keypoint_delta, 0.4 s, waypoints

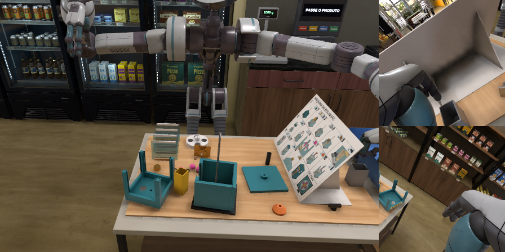R -426 287 1122, 0 100 0, -2 0 -100, 119, tips 21 -14 152, 30 130 154, 6 130 155. L 695 627 852, 0 100 1, 100 1 -5, 48, tips 22 -12 153, 22 -105 155, 8 -54 93. Base. Camera 764, 1 50 87, 100 -1 0

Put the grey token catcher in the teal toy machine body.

R500500501t500500500 L490508501502499497502500498t500499500i500500500m500500499 B500500500
